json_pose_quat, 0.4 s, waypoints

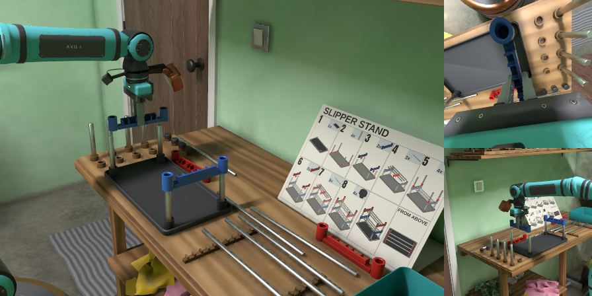R 509 237 183, 0 0 -100, -29 96 0, 17. Base. Camera 428 -1048 671, 23 88 -41, 97 -25 2
{"arm": {"position": [0.509, 0.237, 0.183], "rotation": [0.001, -0.149, 0.989, 0.000], "gripper": 0.017}, "base": [0.000, 0.000, 0.000]}

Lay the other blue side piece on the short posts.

{"arm": {"position": [0.498, 0.242, 0.174], "rotation": [-0.003, -0.187, 0.982, 0.003], "gripper": 0.000}}
